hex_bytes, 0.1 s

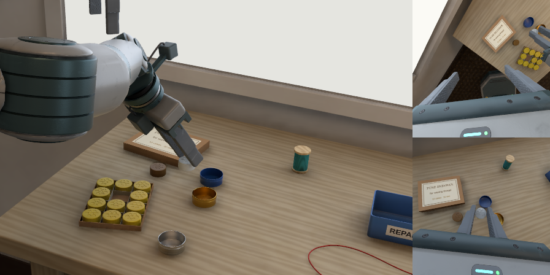R -9 559 1020, 43 82 37, 65 0 -76, 31. L -191 369 1230, 0 100 0, 38 0 -92, 128. Camera 631, 2 46 89, 100 -4 0

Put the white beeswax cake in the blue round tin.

860823852800800800C70800800800800800800000
